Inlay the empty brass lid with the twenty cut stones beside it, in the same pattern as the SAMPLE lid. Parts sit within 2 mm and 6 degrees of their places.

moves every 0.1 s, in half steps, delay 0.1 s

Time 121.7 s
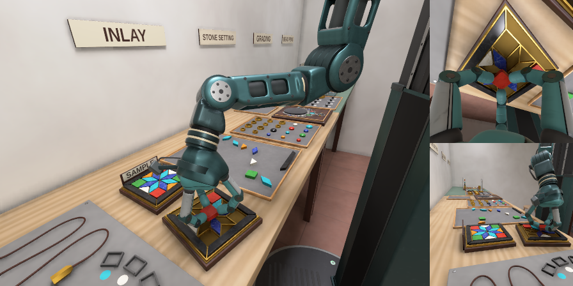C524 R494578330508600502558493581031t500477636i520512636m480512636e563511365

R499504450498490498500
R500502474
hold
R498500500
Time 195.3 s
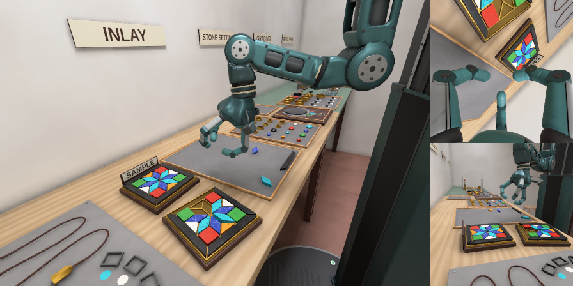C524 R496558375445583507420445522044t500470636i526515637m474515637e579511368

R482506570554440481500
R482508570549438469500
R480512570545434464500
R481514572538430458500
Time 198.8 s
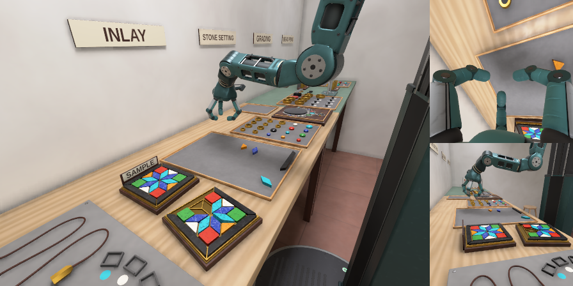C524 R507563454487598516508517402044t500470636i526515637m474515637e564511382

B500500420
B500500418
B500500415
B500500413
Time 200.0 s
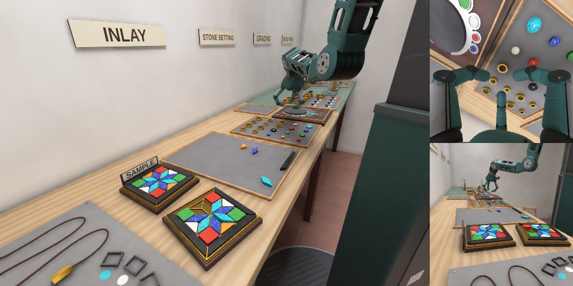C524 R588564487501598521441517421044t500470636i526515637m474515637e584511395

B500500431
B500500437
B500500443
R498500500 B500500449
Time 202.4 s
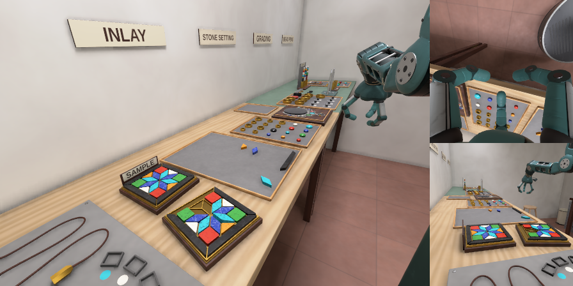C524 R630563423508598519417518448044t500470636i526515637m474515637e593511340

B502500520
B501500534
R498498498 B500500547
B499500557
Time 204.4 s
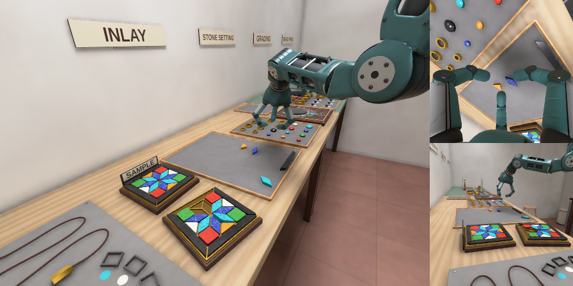C524 R549564424495598520467517407044t500470636i526515637m474515637e571511335

hold
R503504488498496498500
R506508475496492496500
R514518453489486495500
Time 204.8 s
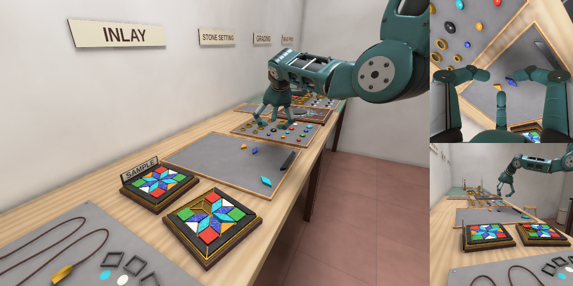C524 R549564424495598519467517407044t500470636i526515637m474515637e572511335

R518528434486482495500
R521536422483478494500
R521538422483478494500
R520538430483478494500
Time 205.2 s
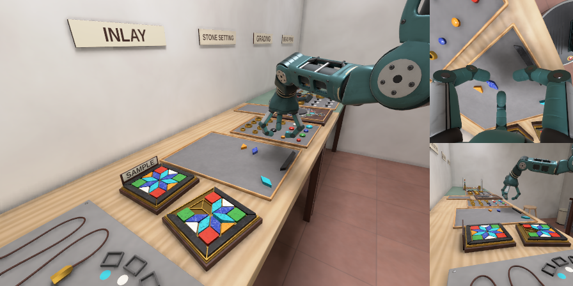C524 R553569411497599510479509403044t500470636i526515637m474515637e575512327

R517538440486482495500
R509536463492490499500
R504534484496496500500
R502530496498498500500
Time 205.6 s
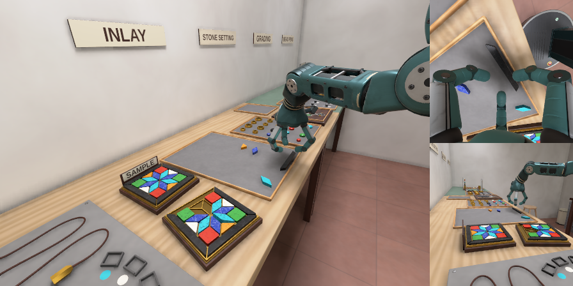C524 R556577399500600501492501400044t500470636i526515637m474515637e578512319

R500526500
R498516500
hold
R500500500
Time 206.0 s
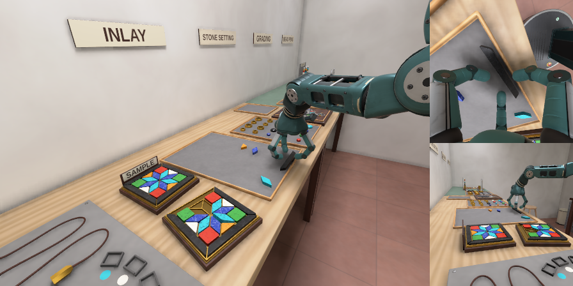C524 R556582398500600500493500400044t500470636i526515637m474515637e578512320

hold
hold
R500506500t500505501i496497500m504497500
R500512498
R500514500t500501500i499500500m501500500
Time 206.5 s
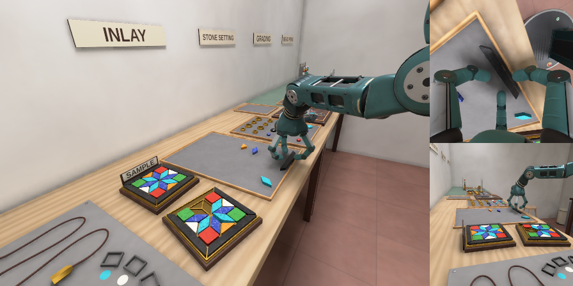C524 R556583398500600500493500400040t500472637i525514637m475514637e578512320

R500510500t500502498i497498498m503498498
R493506507t500501500i498499500m501499500
R485502511t500501499i497498498m503498498
R479500514t500504498i494496497m507496497
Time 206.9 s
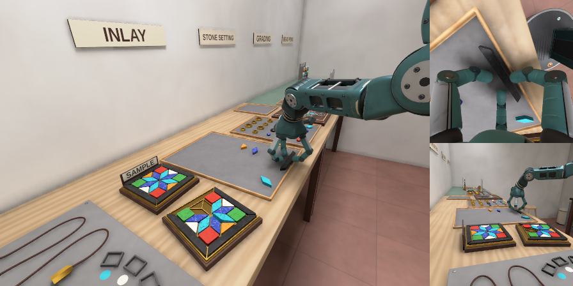C524 R555585399500600500493500400034t500474636i522513636m478513636e577512321

R479500512t500507496i490494494m511494494
R479498514
R481500514t500497502i505503503m495503503
R479500514t500495504
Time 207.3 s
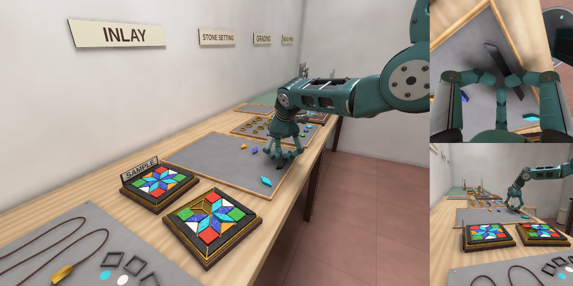C524 R551585401500600500493500400016t500480632i513508631m488507631e576512325

R479500514
hold
Ri502501502
R504500498
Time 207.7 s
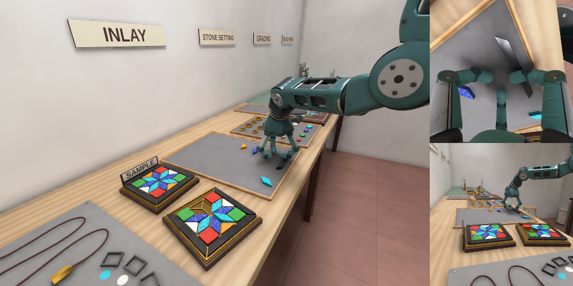C524 R548585404500600500493500400033t500475637i521512636m479512636e574511328

R508500495
R508502495
hold
hold
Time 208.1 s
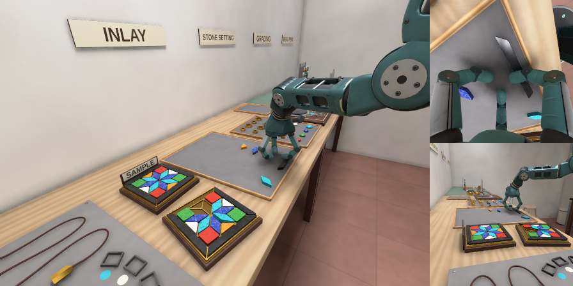C524 R549585403500600500493500400033t500475637i521512636m479512636e575512327

Ri501501502
hold
Ri502501502
Rt500503500i499499502m502499501
R500506500t500505500i496498501m504498501
R500510500t500505500i496498500m504498500
Rt500504500i496498501m505497500
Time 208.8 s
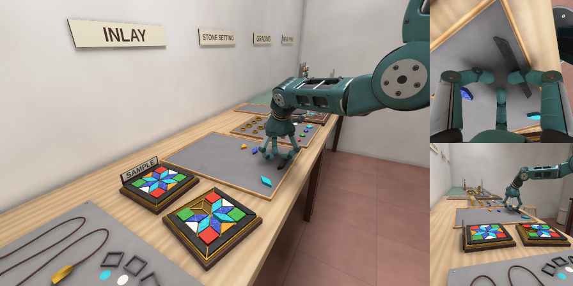C524 R549585403500600500493500400027t500478637i518510636m481511637e575512327

Rt500504500i497498501m505497500
hold
Rt500504500i497498502m505497500
Rt500504500m505497500
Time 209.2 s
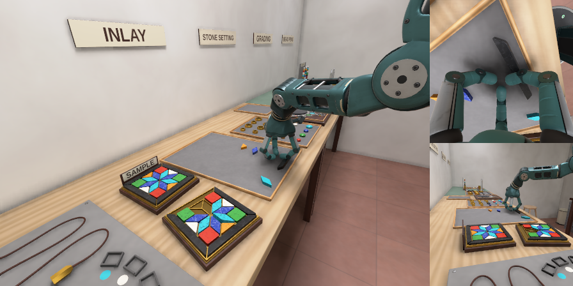C524 R549585403501600500493500400017t500483637i515508635m486508637e575512327

Rt500504500m505497500
Rt500505500i497498501m505497500
Rt500505500i497498501m505497500
Rt500505500i497498501m505497500
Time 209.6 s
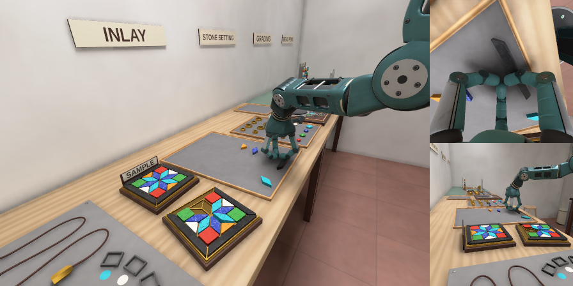C524 R549585403501600500493500400007t500488637i512507635m492505637e575512327

Rt500505499i497498501m504498499
Rt500505499i497498501
hold
Rt500504499i497498501
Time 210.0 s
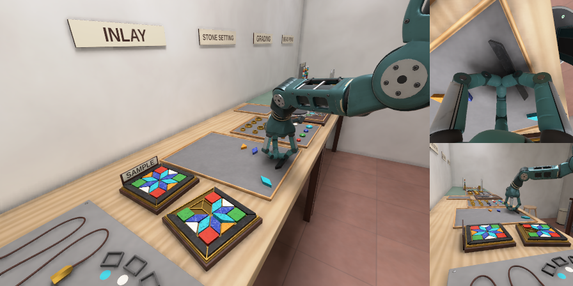C524 R549585403501600500493500400000t500492638i508505635m494504638e575512327

hold
R498500500i497498501
R498494500i497498501
Ri500500501
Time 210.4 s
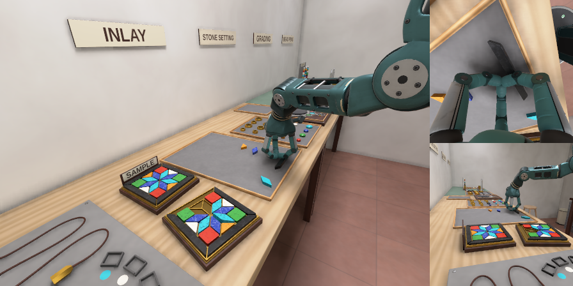C524 R549585403500600500493500400000t500492638i507504636m493504638e575512327

Rt500505497i498499498m505497496
hold
hold
Rt500502497i499499498m503498497
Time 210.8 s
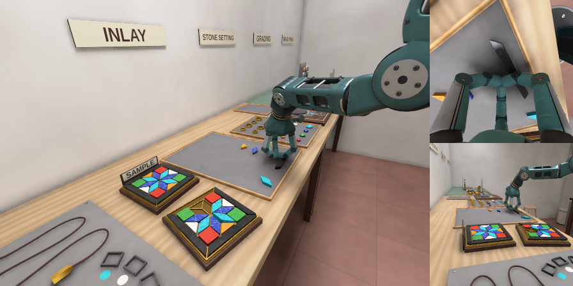C524 R549584403500600500493500400000t500493638i507504636m493504638e575512327

Rt500494499i505503500m495503498
Rt500485499i512507500m487507499
Rt500482501i514508501m485509500
Rt500488500m489507500
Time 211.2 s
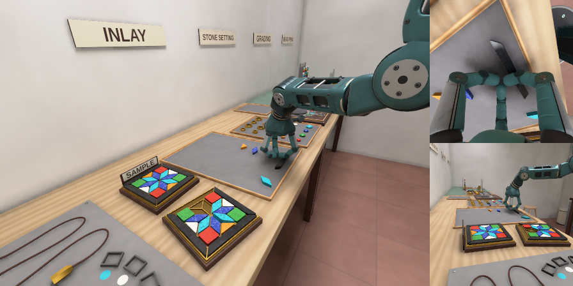C524 R549584403500600500493500400015t500484637i514508636m487508636e575512327

Rt500495499
Ri502501500
hold
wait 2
R500496500
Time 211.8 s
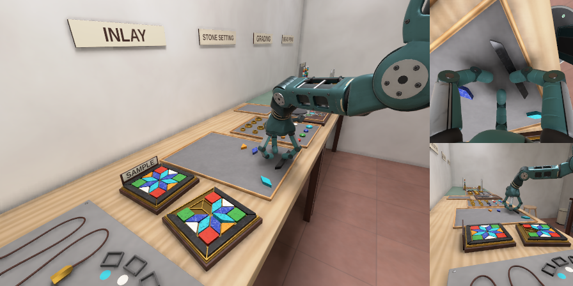C524 R549584403500600500493500400033t500475636i521512636m478512636e575512327

R502490500
R502486500500500498500
R502486500
R500490500
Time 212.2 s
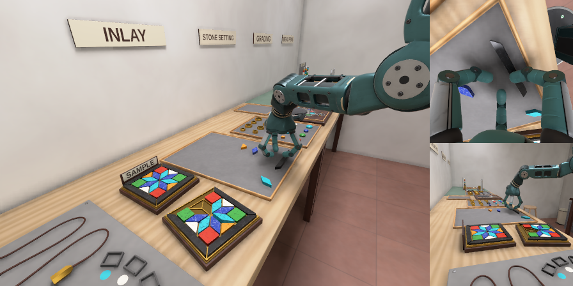C524 R549582403501600500493500400033t500475636i521512636m478512636e575512327

hold
hold
hold
R506498495
R511498491500500502500
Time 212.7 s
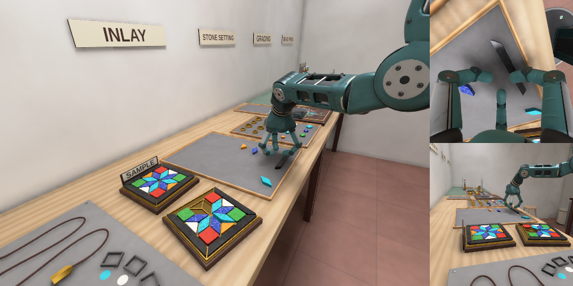C524 R549581403501600500493500400033t500475636i521512636m478512636e575512326

R517500484
R516502482
R511504489
R506506495
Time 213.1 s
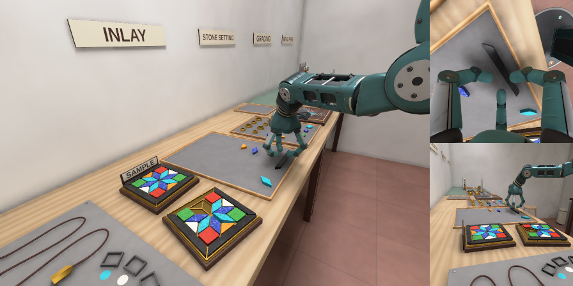C524 R553581400500600500493500400033t500475636i521512636m478512636e577512323

hold
hold
hold
R500500500
hold
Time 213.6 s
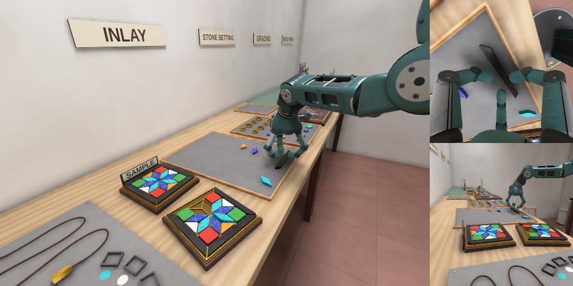C524 R553582400500600500493500400033t500475636i521512636m478512636e577512322

hold
R500508500
R500514500
R500516500
R498510502
